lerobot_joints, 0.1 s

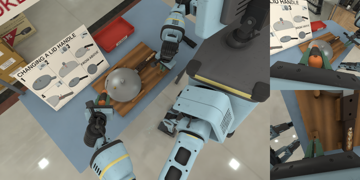R joints 90 13 -94 122 -107 92 28, 278 3 49, 0 0 -100, 99 -16 0, 8. L joints 70 101 -64 118 -35 40 -68, 405 372 207, 47 -70 -53, -83 -56 1, 33. Torso joints 479. Base. Camera 147 487 952, 20 -29 -94, -83 -56 0
{"right_j1.pos": 90.4, "right_j2.pos": 12.7, "right_j3.pos": -94.2, "right_j4.pos": 121.6, "right_j5.pos": -107.2, "right_j6.pos": 91.9, "right_j7.pos": 28.4, "right_grip.pos": 7, "left_j1.pos": 69.7, "left_j2.pos": 100.9, "left_j3.pos": -64.4, "left_j4.pos": 117.7, "left_j5.pos": -35.0, "left_j6.pos": 40.2, "left_j7.pos": -68.5, "left_grip.pos": 30, "t1.pos": 478.6, "forward.pos": 0.0, "left.pos": 0.0, "turn_left.pos": 0.0}

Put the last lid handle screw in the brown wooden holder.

{"right_j1.pos": 90.2, "right_j2.pos": 12.3, "right_j3.pos": -94.5, "right_j4.pos": 120.9, "right_j5.pos": -107.6, "right_j6.pos": 91.7, "right_j7.pos": 28.3, "right_grip.pos": 0, "left_j1.pos": 69.8, "left_j2.pos": 100.9, "left_j3.pos": -64.4, "left_j4.pos": 117.7, "left_j5.pos": -34.9, "left_j6.pos": 40.2, "left_j7.pos": -68.6, "left_grip.pos": 0, "t1.pos": 478.6, "forward.pos": -0.2, "left.pos": 0.1, "turn_left.pos": 0.0}
